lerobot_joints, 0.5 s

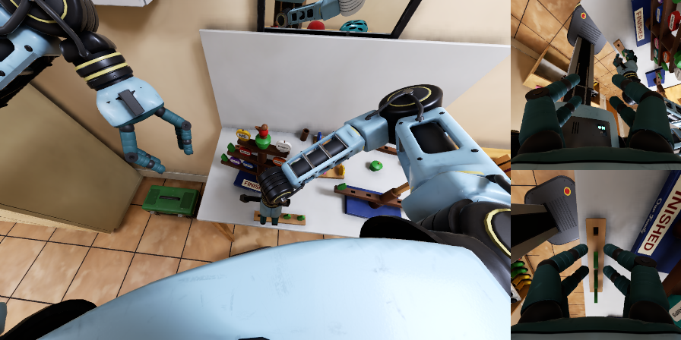R joints 81 37 -120 131 -120 69 -59, 269 -101 76, 0 0 -100, 95 -32 0, 20, tips 19 -18 131, 19 18 131, -19 19 131, -19 -19 131. L joints 91 41 -69 109 -56 105 16, 343 98 390, -37 -20 -91, 48 -88 0, 43, tips 19 29 131, 19 -30 131, -19 -30 131, -19 29 131. Torso joints 779. Base. Head -14 60. Camera 118 -16 662, 48 -12 -87, -24 -97 0
{"right_j1.pos": 81.3, "right_j2.pos": 36.8, "right_j3.pos": -120.0, "right_j4.pos": 131.0, "right_j5.pos": -120.0, "right_j6.pos": 69.3, "right_j7.pos": -59.4, "right_grip.pos": 18, "right_thumb_x.pos": 18.6, "right_thumb_y.pos": -18.2, "right_thumb_z.pos": 131.1, "right_index_x.pos": 18.6, "right_index_y.pos": 18.1, "right_index_z.pos": 131.2, "right_middle_x.pos": -18.6, "right_middle_y.pos": 18.6, "right_middle_z.pos": 131.3, "right_ring_x.pos": -18.6, "right_ring_y.pos": -18.5, "right_ring_z.pos": 131.5, "left_j1.pos": 91.3, "left_j2.pos": 41.4, "left_j3.pos": -69.3, "left_j4.pos": 108.6, "left_j5.pos": -56.1, "left_j6.pos": 104.9, "left_j7.pos": 15.6, "left_grip.pos": 38, "left_thumb_x.pos": 18.6, "left_thumb_y.pos": 29.3, "left_thumb_z.pos": 131.0, "left_index_x.pos": 18.6, "left_index_y.pos": -29.6, "left_index_z.pos": 131.2, "left_middle_x.pos": -18.6, "left_middle_y.pos": -29.7, "left_middle_z.pos": 131.0, "left_ring_x.pos": -18.6, "left_ring_y.pos": 29.1, "left_ring_z.pos": 130.7, "t1.pos": 778.7, "forward.pos": 0.0, "left.pos": 0.0, "turn_left.pos": 0.0, "pan.pos": -13.9, "tilt.pos": 60.1}

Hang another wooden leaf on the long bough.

{"right_j1.pos": 80.0, "right_j2.pos": 36.2, "right_j3.pos": -120.8, "right_j4.pos": 129.4, "right_j5.pos": -121.5, "right_j6.pos": 68.3, "right_j7.pos": -59.6, "right_grip.pos": 18, "right_thumb_x.pos": 18.6, "right_thumb_y.pos": -17.7, "right_thumb_z.pos": 131.3, "right_index_x.pos": 18.6, "right_index_y.pos": 18.2, "right_index_z.pos": 131.1, "right_middle_x.pos": -18.6, "right_middle_y.pos": 18.9, "right_middle_z.pos": 131.2, "right_ring_x.pos": -18.6, "right_ring_y.pos": -19.4, "right_ring_z.pos": 131.5, "left_j1.pos": 91.3, "left_j2.pos": 41.4, "left_j3.pos": -69.3, "left_j4.pos": 108.6, "left_j5.pos": -56.1, "left_j6.pos": 104.9, "left_j7.pos": 15.6, "left_grip.pos": 38, "left_thumb_x.pos": 18.6, "left_thumb_y.pos": 29.3, "left_thumb_z.pos": 130.9, "left_index_x.pos": 18.6, "left_index_y.pos": -29.7, "left_index_z.pos": 131.1, "left_middle_x.pos": -18.6, "left_middle_y.pos": -29.2, "left_middle_z.pos": 131.4, "left_ring_x.pos": -18.6, "left_ring_y.pos": 28.8, "left_ring_z.pos": 130.7, "t1.pos": 778.7, "forward.pos": 0.0, "left.pos": 0.0, "turn_left.pos": 0.0, "pan.pos": -13.9, "tilt.pos": 60.0}
